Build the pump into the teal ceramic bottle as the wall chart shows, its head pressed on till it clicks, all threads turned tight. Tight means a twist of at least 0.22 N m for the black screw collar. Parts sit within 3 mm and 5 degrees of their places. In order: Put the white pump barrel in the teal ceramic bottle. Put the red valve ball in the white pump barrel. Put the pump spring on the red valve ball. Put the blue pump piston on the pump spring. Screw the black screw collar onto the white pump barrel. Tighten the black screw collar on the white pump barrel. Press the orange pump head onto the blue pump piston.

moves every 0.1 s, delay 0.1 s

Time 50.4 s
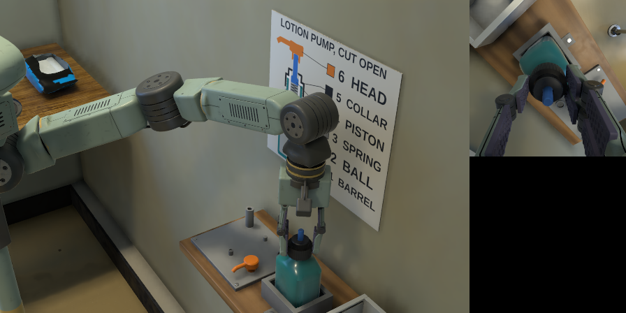C532 R528680469500600500402500520042e466642529

R500501500500555500500
R500501500500554500500
R500501500500554500500
R500501500500554500500
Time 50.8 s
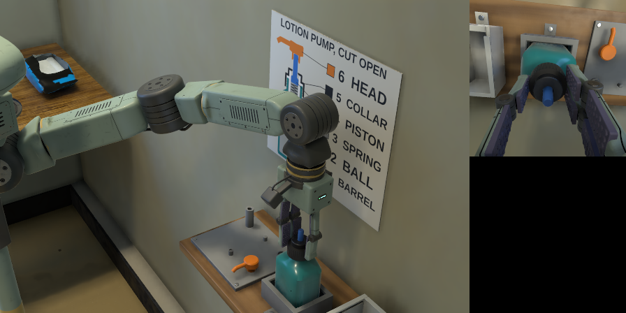C532 R528680468500600500448500585042e466643529

R500501500500554500500
R500501500500554500500
R500501500500554500500
R500500500500542500500
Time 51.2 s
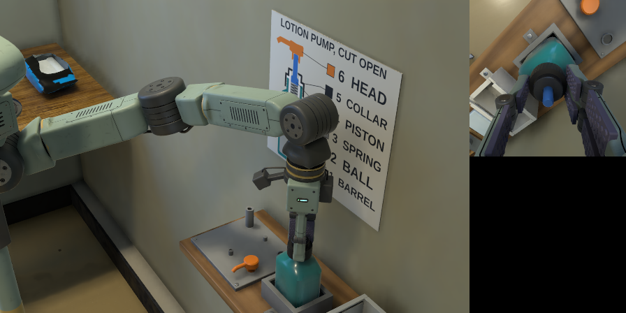C532 R528680468500600500525500597042e466645529

R500500500500521500500
hold
hold
R500500500500500500511
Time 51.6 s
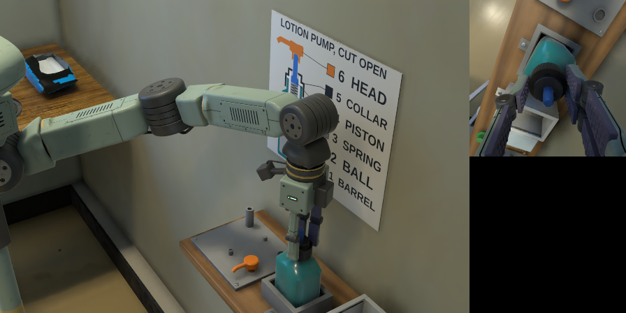C532 R528680468500600500552500586042e467645529

hold
hold
hold
R500500500500496500500
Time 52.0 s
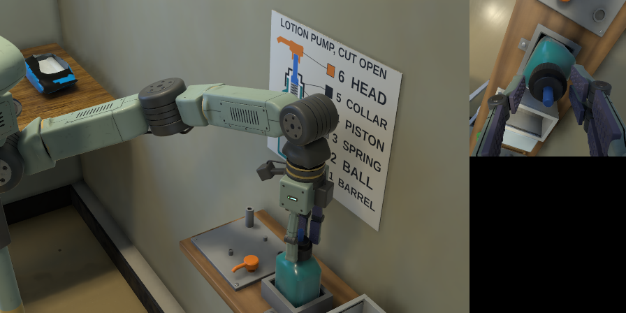C532 R528680468500600500552500586053e467645529

R500500500500477500500
R500500500499457500500
R500500500499448500500
R500500501500446500500
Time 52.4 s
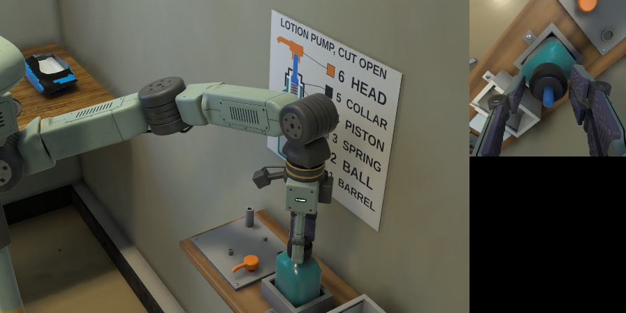C532 R528680468500600500511500599053e466645529

R500500500500447500500
R500500500500447500500
R500500500500446500500e500501499
R500500500500445500500
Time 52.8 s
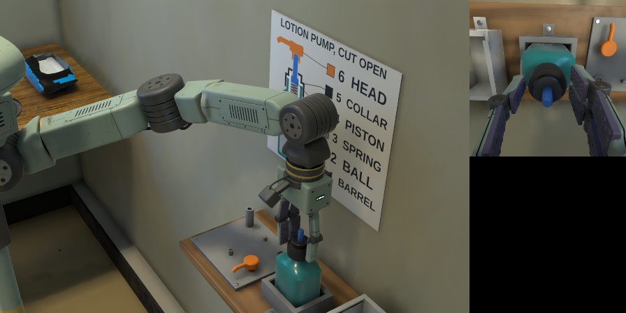C532 R528680469500600500436500577053e466643529

R500500500500445500500
R500499500500446500500
R500500500500447500500
R500501500500447500500
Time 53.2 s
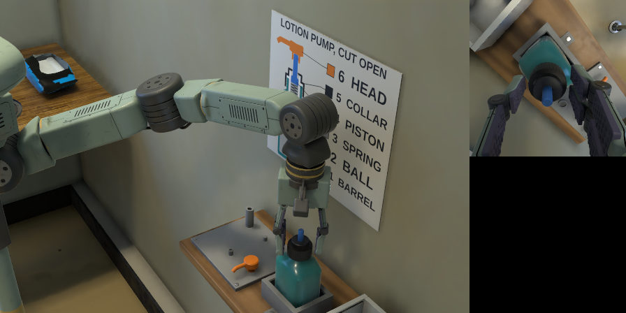C532 R528680469500600500400500506053e466643529

R500500500500446500500
R500500500500446500500
R500500500499446500500
R500500500500445500500
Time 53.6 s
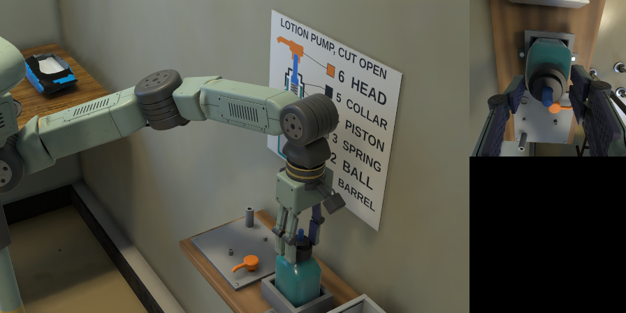C532 R528680468500600500427500432053e465641529

R500500500500446500500
R500500499500447500500
R500500500500447500500
R500500500500445500500
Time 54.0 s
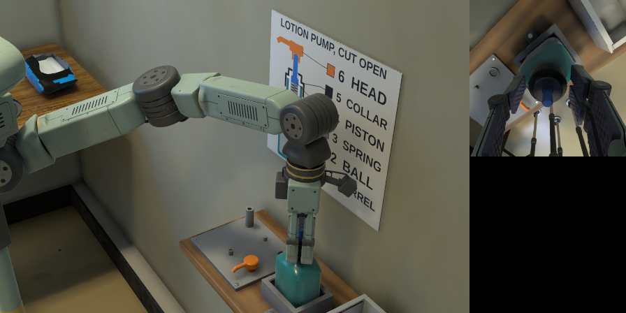C532 R528680469500600500498500400053e464639529

R500500500500445500500
R500500501500447500500
R500500500500445500500
R500500500500446500500
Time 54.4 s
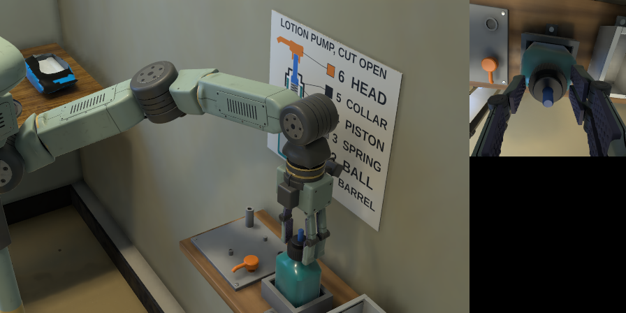C532 R528680469500600500571500430053e464637529

R500500499500445500500
R500500500500445500500
R500500500500446500500
R500499501500449500500
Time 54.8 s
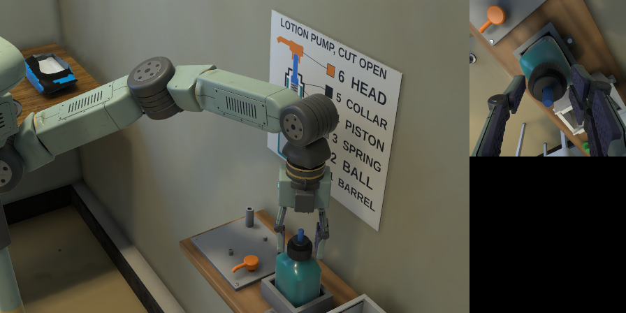C532 R528680468500600500600500504053e463635528

R500499500500468500500
hold
hold
hold
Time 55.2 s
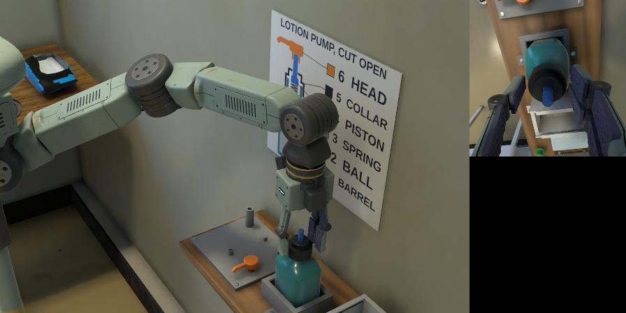C532 R529680469500600500591500541053e462633528

R499500500499500500480
hold
R500500500500500500500
hold
hold
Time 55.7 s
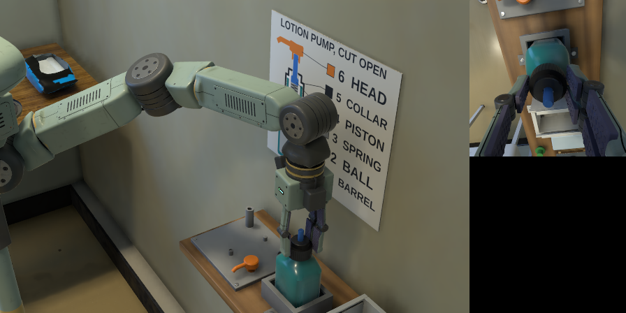C532 R528680469500600500591500541043e462633529

hold
hold
hold
R500500500500512500500
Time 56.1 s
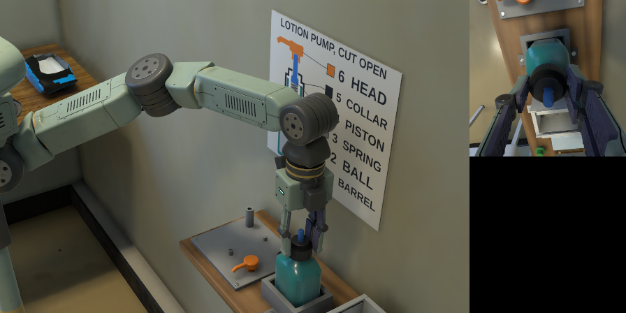C532 R528680469500600500591500541042e462633528

R500501500500533500500
R500501500500547500500
R500501500500552500500
R500501500500552500500
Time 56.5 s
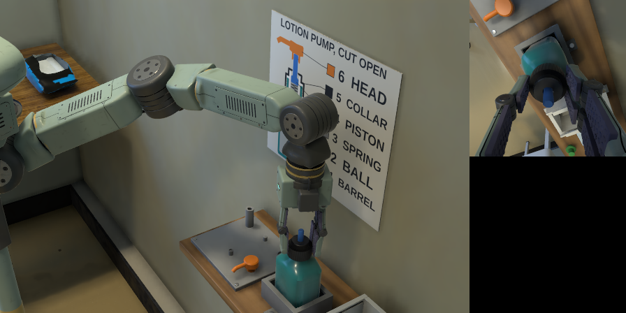C532 R528680469500600500600500491042e463635529

R500501500500553500500
R500501499500552500500
R500501499500552500500
R500501499500552500500
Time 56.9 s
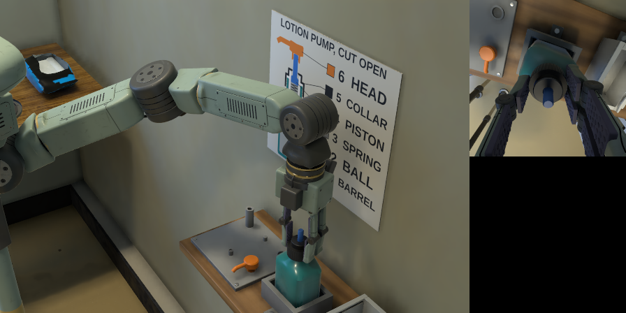C532 R528680469500600500571500430042e464637529

R500501500500552500500
R500501500500552500500
R500501500500554500500
R500501500500553500500
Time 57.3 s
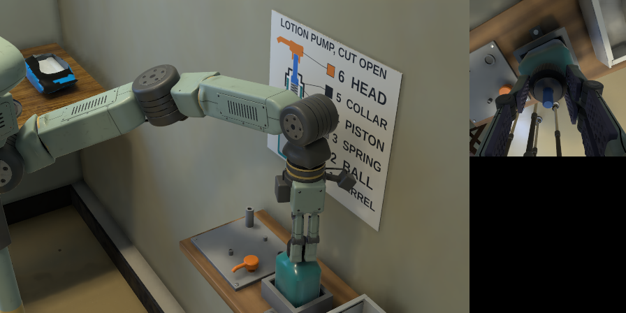C532 R528681469500600500501500400042e464639529

R499501500500553500500
R499501500500552500500
R500501500500553500500
R500501500500551501500
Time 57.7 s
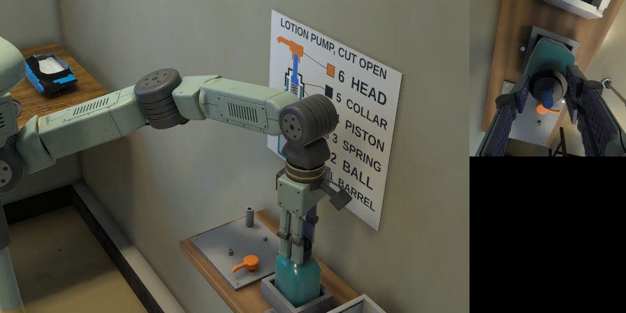C532 R528681468501600500429501429042e465641529

R500501500500552501500
R499501500500553500500
R499501500500553500500
R500501501500553501500
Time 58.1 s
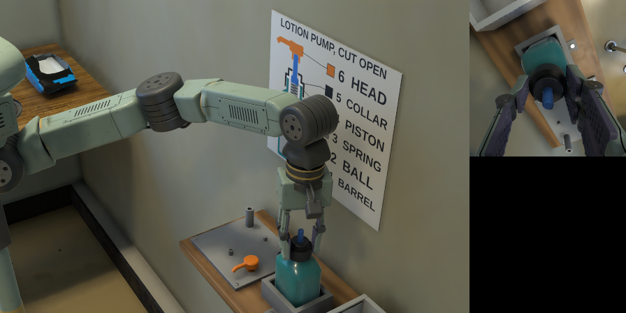C532 R528681468500600500400500498042e466643529

R500501501500553501500
R500501500500548500500
R500501500500540500500
R500501500500531500500
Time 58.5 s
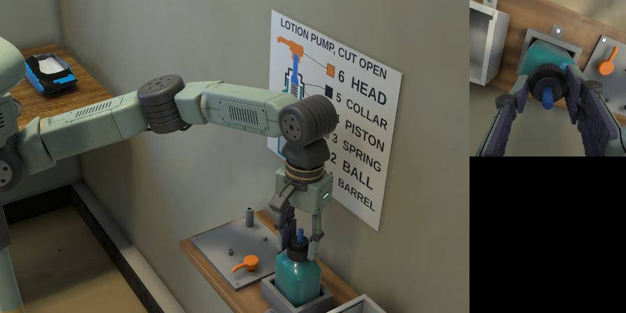C532 R528681468500600500427500568042e466644530

R500500500500523500500
R501500501500516500500
hold
R501500500500504500500
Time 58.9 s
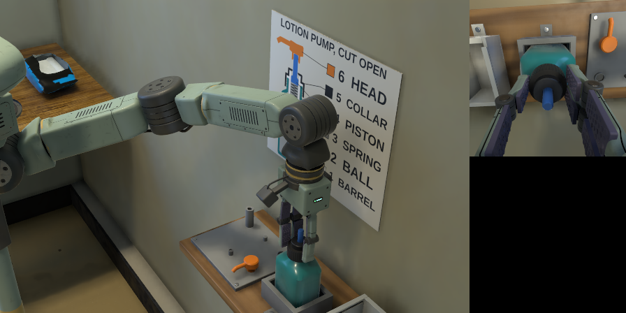C532 R528681468500600500453500588042e466645529

hold
hold
R501500500500502500512
hold
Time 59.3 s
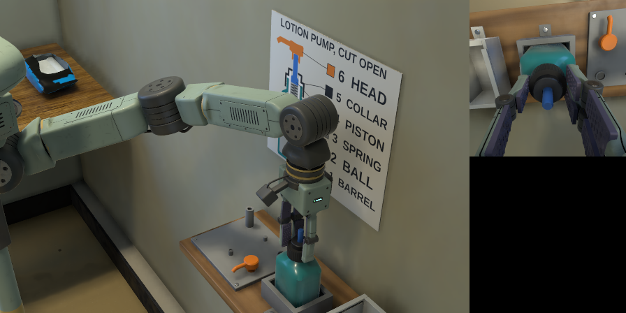C532 R528681469500600500455500589042e466645529

hold
hold
R499500500
hold
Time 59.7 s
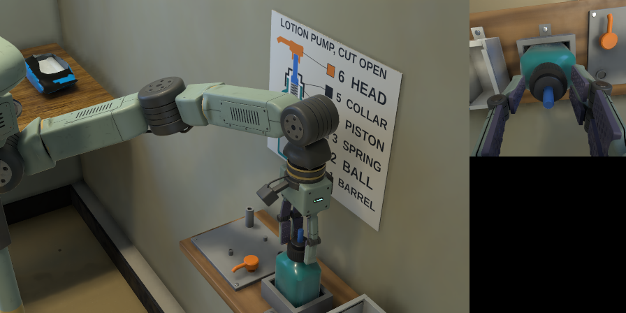C532 R528681468500600500456500590054e466645529

R500494500
R500483500
R499475501500494499500
R498473503500482497500
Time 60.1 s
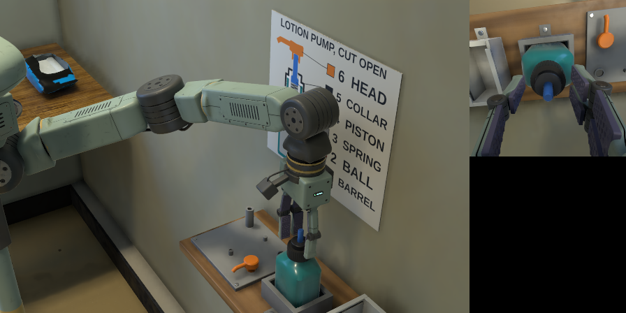C532 R528676469500600500455500590054e466643528

R494478506500473495500
R490482511500467494500
R487489514499464494500
R485496515497464495500
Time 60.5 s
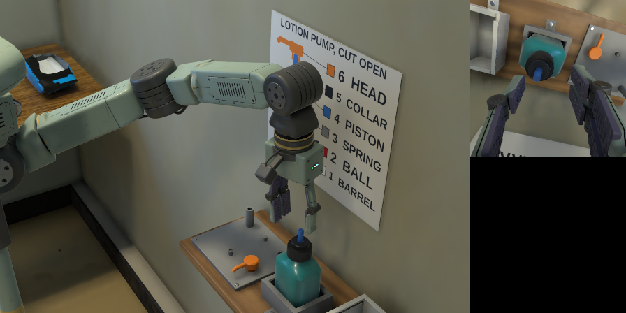C532 R524667473509600501419506558054e462636536

R485502515496464495500
R486505515496464494500
R487507513496464494500
R488510512495463494500e492499524
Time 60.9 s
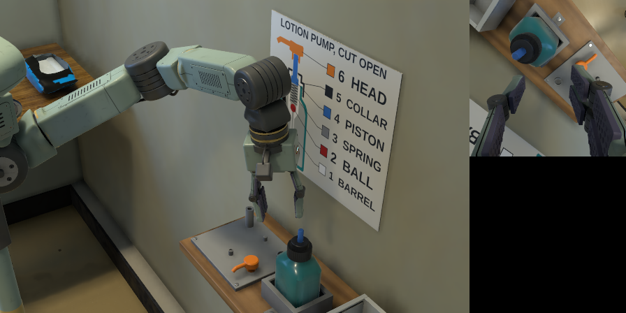C532 R519668478516599502402516515054e459634546

R489511511493464494500
R490512511492464494500
R490514511492464494500e494506520
R491515510492464494500e498514518
